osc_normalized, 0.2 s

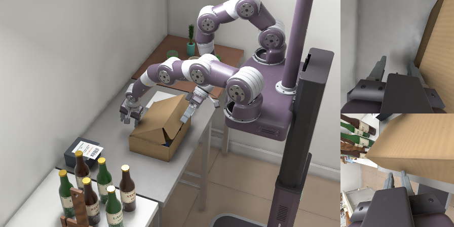R 352 4 154, 31 64 -70, 27 -76 -59, 22. L 612 27 77, 26 -20 -94, -96 -6 -26, 60. Base. Camera -203 1431 1443, 31 -71 -63, -92 -40 0

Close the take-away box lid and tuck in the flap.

[0.077, 0.003, -0.072, 0.000, 0.000, 0.000, 0.53, 0.000, 0.000, 0.000, 0.000, 0.000, 0.000, -0.29, 0.000, 0.000, 0.000]
